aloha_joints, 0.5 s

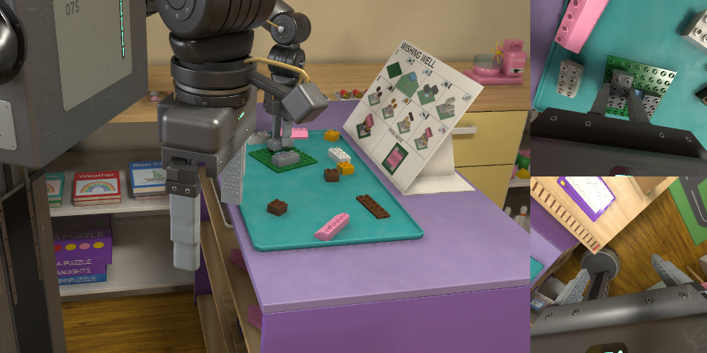R joints 145 45 -133 114 -76 33 150, 451 -368 1150, 0 0 -100, 0 -100 0, 110. L joints 91 90 -119 106 -62 -8 -25, 299 594 825, 0 0 -100, 77 -63 0, 31. Torso joints 752. Base. Camera 610 -820 1437, -21 87 -45, 96 26 5
[1.580, 1.564, -2.083, 1.846, -1.087, -0.132, -0.437, 0.28, 2.525, 0.784, -2.316, 1.998, -1.318, 0.569, 2.610, 1.00, 0.752, 0.000, 0.000, 0.000]

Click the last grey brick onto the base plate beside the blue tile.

[1.564, 1.550, -2.092, 1.832, -1.060, -0.131, -0.448, 0.20, 2.525, 0.785, -2.316, 1.999, -1.318, 0.569, 2.610, 1.00, 0.752, 0.000, 0.000, 0.000]
